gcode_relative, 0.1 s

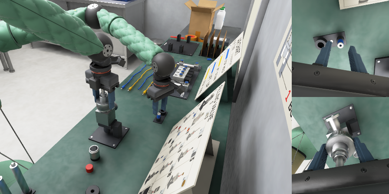R 710 -57 936, 0 1 -100, 86 -50 0, 58. L 918 35 844, 0 0 -100, -71 -71 0, 39. Camera 871 -672 1378, -1 83 -56, 100 4 3

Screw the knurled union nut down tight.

T1 G91 G1 X0.0 Y0.0 Z0.0 A0.0 B0.0 C0.0 S67.8
T2 G91 G1 X0.0 Y-0.6 Z0.0
